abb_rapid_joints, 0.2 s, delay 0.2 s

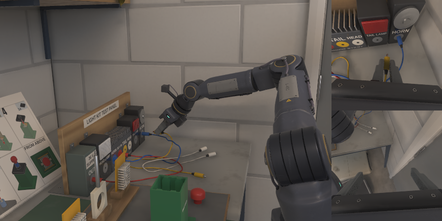R joints 75 -11 86 98 21 60 116, 431 -79 1165, 36 52 -78, 89 -43 13, 110. L joints -18 74 -90 78 -118 -34 3, 595 531 901, 32 59 -74, 88 -48 0, 12. Torso joints 473. Base. Camera -634 442 1318, 96 5 -27, 5 -100 -2
T_ROB_R: MoveAbsJ [74.7,-10.6,86.3,98.0,20.9,59.7,116.1], vmax, fine, tool0;
T_ROB_R: g_MoveTo 110.0;
T_ROB_L: MoveAbsJ [-17.9,74.2,-90.1,78.2,-117.5,-33.9,3.0], vmax, fine, tool0;
T_ROB_L: g_MoveTo 12.4;
Set_torso [473.0];
Set_base [0.0,0.0,0.0];

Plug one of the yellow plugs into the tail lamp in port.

T_ROB_R: MoveAbsJ [74.6,-10.6,86.2,98.0,20.9,59.7,116.1], vmax, fine, tool0;
T_ROB_L: MoveAbsJ [-9.9,82.8,-97.8,66.6,-121.6,-43.3,26.2], vmax, fine, tool0;
T_ROB_L: g_MoveTo 0.4;
